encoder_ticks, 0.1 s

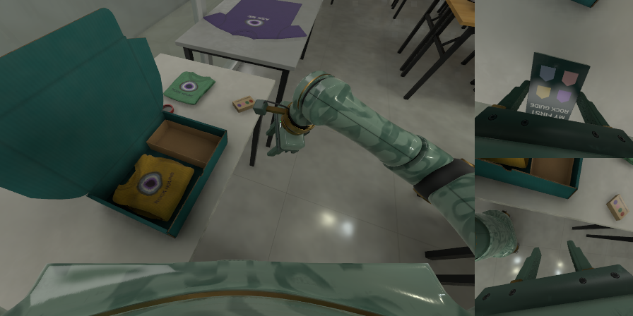R joints 56 33 -56 120 93 -116 15, 446 -96 158, 25 24 -94, 96 0 26, 52. L joints 32 70 -22 78 107 -110 -77, 423 582 115, 0 1 -100, -95 32 0, 90. Torso joints 342. Base. Head 0 57. Camera 134 0 565, 54 0 -84, 0 -100 0
2680,2426,1416,3412,3103,728,2220,52,2417,2848,1793,2933,3265,794,1171,90,342,0,0,2048,2048,2700

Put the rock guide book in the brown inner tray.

2680,2426,1417,3412,3103,729,2219,52,2420,2846,1793,2932,3264,792,1172,85,342,1,-1,2051,2048,2699
